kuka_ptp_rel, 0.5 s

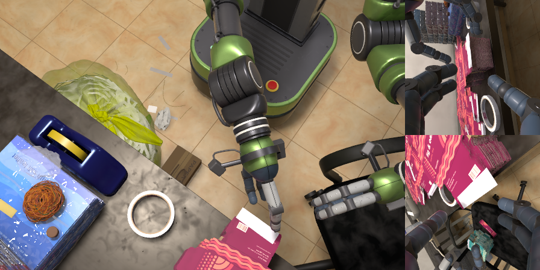R joints -40 42 63 32 -26 149, 673 345 99, 39 54 -74, -44 -60 -67, 65, tips 0 -42 146, 12 40 147, -12 41 147. L joints 40 22 99 33 -109 -61, 610 428 99, 77 -56 -31, -25 17 -95, 39, tips 0 29 145, 12 -27 146, -12 -27 147. Torso joints 433. Camera 842 321 836, -27 -20 -94, -60 80 1

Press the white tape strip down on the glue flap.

R: PTP_REL {A1 1.53, A2 -7.51, A3 18.59, A4 -4.30, A5 -10.54, A6 6.03}
R: GRIP(73.0)
L: PTP_REL {A1 0.02, A2 0.07, A3 -0.23, A4 0.00, A5 0.08, A6 -0.08}
